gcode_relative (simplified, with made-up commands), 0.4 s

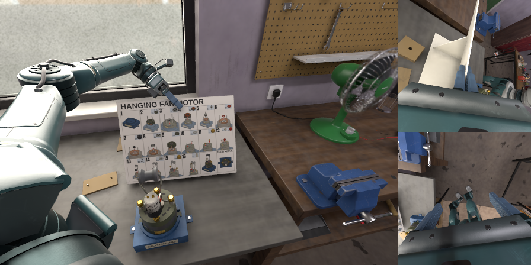R 351 -261 333, 1 0 -100, -37 -93 0, 110. L 536 423 260, 14 -74 -66, -65 -57 50, 3. Base. Camera 102 48 576, 66 44 -61, 55 -83 0

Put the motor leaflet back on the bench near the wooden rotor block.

T2 G91 G1 X0.0 Y-0.3 Z-13.0 A0.0 B0.0 C0.0 S3.0
